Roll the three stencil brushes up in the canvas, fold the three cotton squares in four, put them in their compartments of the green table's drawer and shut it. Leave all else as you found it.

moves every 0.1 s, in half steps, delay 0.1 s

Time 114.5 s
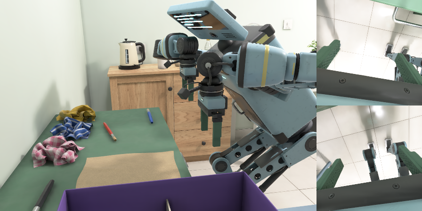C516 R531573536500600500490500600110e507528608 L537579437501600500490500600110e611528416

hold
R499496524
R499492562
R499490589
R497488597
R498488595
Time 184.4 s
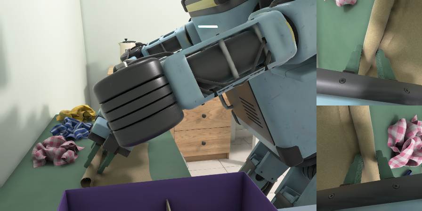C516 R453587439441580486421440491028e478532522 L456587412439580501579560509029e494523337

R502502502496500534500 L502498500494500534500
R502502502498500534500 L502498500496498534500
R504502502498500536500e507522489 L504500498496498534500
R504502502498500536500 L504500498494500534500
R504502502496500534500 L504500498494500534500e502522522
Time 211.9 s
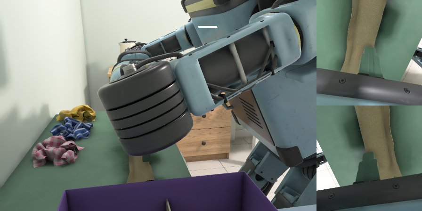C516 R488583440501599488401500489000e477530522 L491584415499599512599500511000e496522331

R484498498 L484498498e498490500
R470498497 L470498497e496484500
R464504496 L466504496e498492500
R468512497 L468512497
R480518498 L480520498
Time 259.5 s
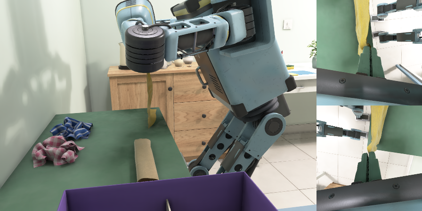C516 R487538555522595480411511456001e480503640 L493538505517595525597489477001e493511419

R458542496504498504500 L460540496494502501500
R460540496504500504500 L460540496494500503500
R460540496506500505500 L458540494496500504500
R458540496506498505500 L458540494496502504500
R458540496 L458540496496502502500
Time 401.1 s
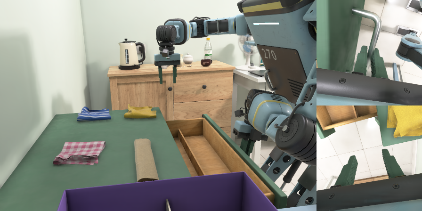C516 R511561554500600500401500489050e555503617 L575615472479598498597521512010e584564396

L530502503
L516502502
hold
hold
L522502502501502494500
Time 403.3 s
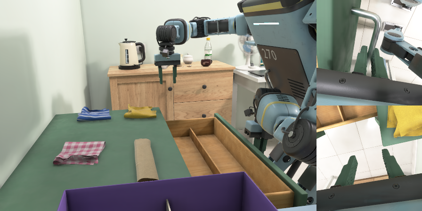C516 R511561554500600500401500489050e555503617 L588615474491600499599509512010e589567397

L522504502499502494500
L534504504499502492500e504504504
L532504503501502492500
hold
hold
hold
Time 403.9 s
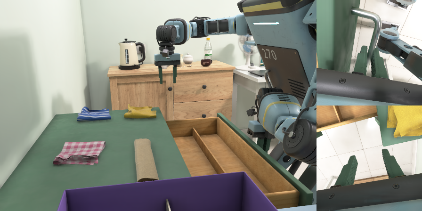C516 R511561554500600500401500489050e555503617 L592615474494600500599506512010e589568398

L522504502499502494500
L532504503499502490500
L530504503
hold
hold
hold
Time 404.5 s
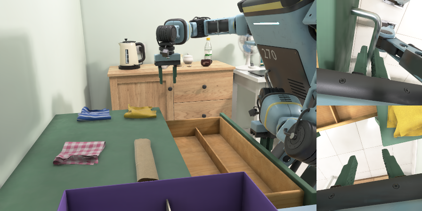C516 R511561554500600500401500489050e555503617 L595615475497600500599503512010e590569398

L504502500500502498510
L500500498500502498522
hold
hold
hold
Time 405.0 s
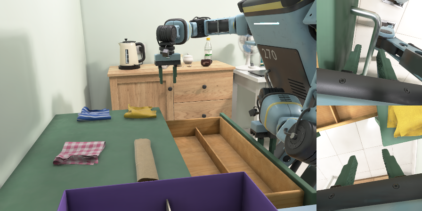C516 R511561554500600500401500489050e555503617 L595615474498600500599502512032e590568398

L500492500500500500504
L498456502500500502500
L498420502500500504503
L496420502500500502500e463490522
L494438501500500498503e450480519
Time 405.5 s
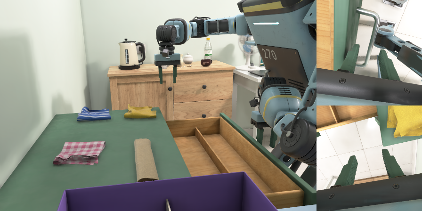C516 R511561554500600500401500489050e555503617 L595603475496600500599504512039e588568400

L494446503501500494500e448474516
L490450501501500492504e448470512
L466464496e442454498
L441480491500500498504e436436479
L427486488e437424469
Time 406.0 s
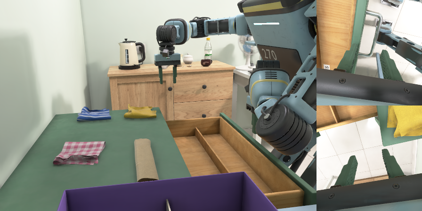C516 R511561554500600500401500489050e555503617 L589591474500600500599500511050e574560403

L431486488e445426472
L457490491e468452482
hold
hold
hold
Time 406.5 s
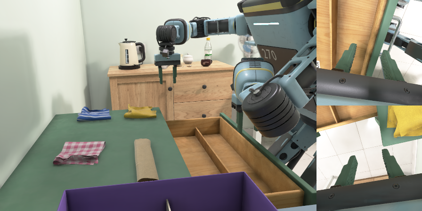C516 R511561554500600500401500489050e555503617 L578589472500600500599500511050e563546397

hold
hold
B505499500
B517498500
B532496500
B544494501
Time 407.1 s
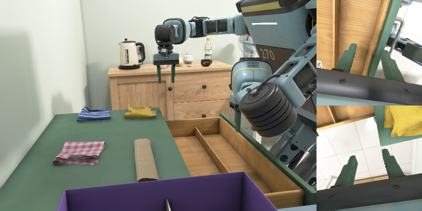C516 R508561554499600500401499489050e552503617 L574589472500600500599500511050e560546397

B550493501
B546494501
B534496500
B517498500
hold
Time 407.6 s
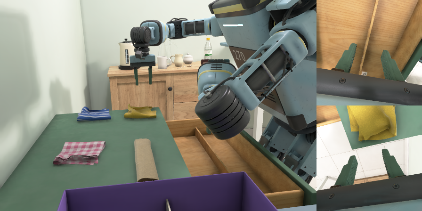C516 R482562554500600500401500488050e527503617 L549589472501600500599499512050e535546397

L506498501
hold
hold
hold
hold
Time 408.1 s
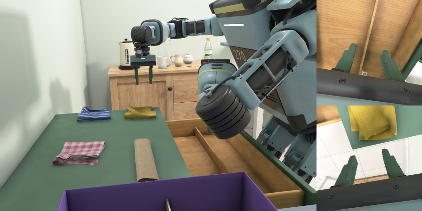C516 R484561554500600500401500488050e527503617 L551589472500600500599500512050e536546397

hold
R500506464500500500504 L472490479500500500504e487462474
R500512426500500500508 L444482460500500500507e484436448
R500514407 L431480450e497440439
R500512409502500500503 L433480450500500500503
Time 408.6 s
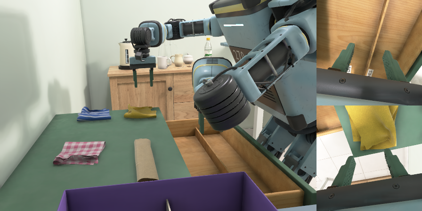C516 R484563544500600500401500488058e522504613 L543586467500600500599500512057e534539392

R502512414 L435478452
R502512414500500500504 L437478451500500500503
R500512411 L442482443
R500512411500500500504e462506427 L447486434500500500503
R502514412e466504426 L451488430
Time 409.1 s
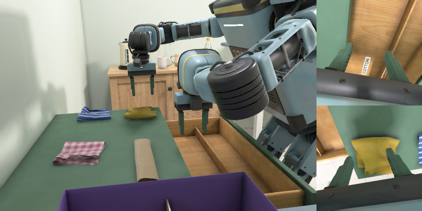C516 R484566520500600500401500488069e509508594 L526581452500600500599500511066e538528378

R502512414500500502503 L449488430500500502503
R502514414 L451488432
R502514412 L449486430500500500503
R502516410 L449488430
R502518408 L451490430
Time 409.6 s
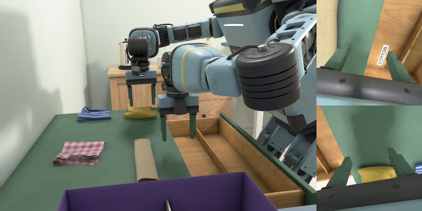C516 R485570496500600501401500489072e502510572 L512578433500600500599500511072e547520366

R502518408e493508415 L452494424
R502520408e498506411 L453500420
R502520408e504508410 L453504418
R504520408e510510409 L455504418
R502518408 L453504416
